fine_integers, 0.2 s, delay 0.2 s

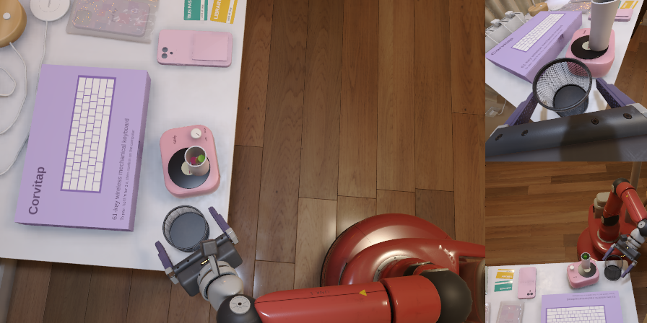R 622 -60 58, 51 -65 -57, -79 -62 0, 110. Camera 514 29 996, 1 -24 -97, -100 -8 1
62193,-5961,5836,22236,-10801,11628,10954

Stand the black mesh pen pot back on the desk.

59366,-2421,12009,22237,-10796,11610,10954
